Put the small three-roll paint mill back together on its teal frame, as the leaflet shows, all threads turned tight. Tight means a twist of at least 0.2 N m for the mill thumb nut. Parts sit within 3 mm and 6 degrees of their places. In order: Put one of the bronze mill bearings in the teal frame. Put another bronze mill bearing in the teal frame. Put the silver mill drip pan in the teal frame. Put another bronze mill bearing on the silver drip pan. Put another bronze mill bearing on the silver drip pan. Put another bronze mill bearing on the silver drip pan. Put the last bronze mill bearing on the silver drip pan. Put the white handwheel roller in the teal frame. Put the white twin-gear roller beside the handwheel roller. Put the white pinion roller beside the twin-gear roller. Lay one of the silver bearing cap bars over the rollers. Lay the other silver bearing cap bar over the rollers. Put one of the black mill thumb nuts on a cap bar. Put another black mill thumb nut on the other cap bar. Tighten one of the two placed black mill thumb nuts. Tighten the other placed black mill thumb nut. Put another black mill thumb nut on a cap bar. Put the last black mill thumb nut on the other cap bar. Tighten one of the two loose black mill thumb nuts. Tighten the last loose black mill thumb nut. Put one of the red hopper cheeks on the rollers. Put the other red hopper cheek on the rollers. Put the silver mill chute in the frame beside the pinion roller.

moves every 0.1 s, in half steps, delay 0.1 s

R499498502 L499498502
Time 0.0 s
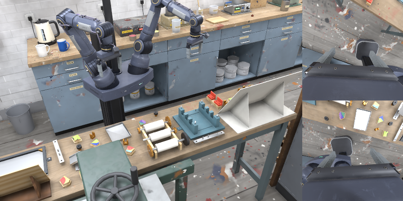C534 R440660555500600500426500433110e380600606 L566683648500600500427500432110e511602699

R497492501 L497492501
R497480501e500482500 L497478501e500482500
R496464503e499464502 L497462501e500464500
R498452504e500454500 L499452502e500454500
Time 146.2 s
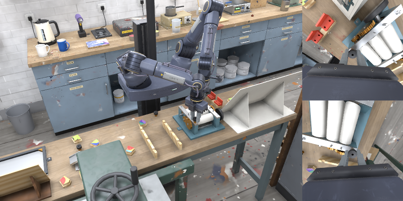C534 R550714513500600500561500421024e476634530 L568714562500600500447500415024e583596611

R502498502500608500500 L499498504500606500500
R502498502500610500500e513486510 L499498504500608500500
R502498502500608500500 L499498504500608500500
R502498502500608500500 L499498504500608500500
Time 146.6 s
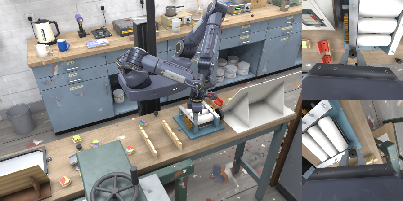C534 R550714513500600500487500401024e478629533 L567714562500600500403500476024e588599612

R502498502500610500500 L501498504500610500500
R502498502500608500500e514488512 L501498504500608500500e532518505
R502498502500608500500 L501498504500608500500
R500498500500608500500 L501498504500608500500
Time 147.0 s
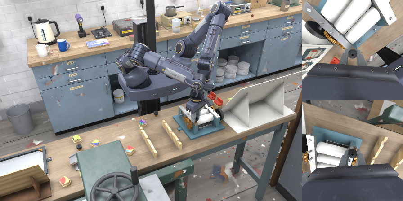C534 R550714513500600500420500439024e481625536 L567715562500600500415500553024e593602612

R500498500500608500500 L503498505500608500500
R500498500500610500500 L503498505500608500500
R500498500500610500500e516488514 L504498503500608500500
R500498500500610500500 L504498503500610500500
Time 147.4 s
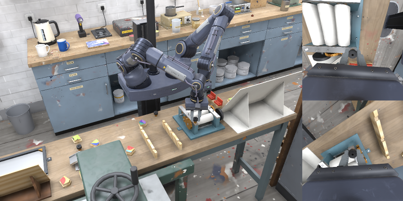C534 R550714513500600500401500513024e484622540 L567715562500600500476500597024e598605613

R500498500500610500500 L504496503500610498500
R500498502500608500500 L504496503500606498500e528524502
R500498502500608500500 L504496503500608500500
R500498502500608500500e518490517 L504496501500608500500
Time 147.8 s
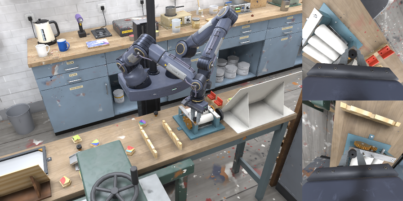C534 R550714513500600500440500580024e488618544 L567715563500600500553500585024e604609613

R500498502500606500500 L504496501500606498500
R500498502500608500500 L504496501500608498500
R500498502500600500500 L502496500500600500500
R500498502500568500500 L502496500498568500500
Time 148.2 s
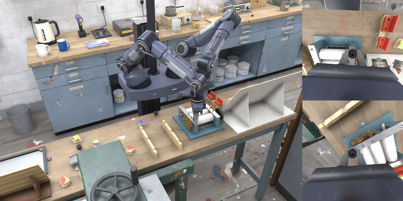C534 R550714513500600500513500599024e492616548 L567715563500600500597500524024e609614614

hold
hold
hold
R500496502500500500511 L502496500500500500511
hold
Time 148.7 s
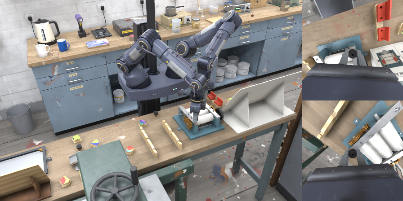C534 R550714513500600500532500595024e494615550 L567715563500600500600500504024e611615614

L502496500498498500500
R498498502
hold
hold
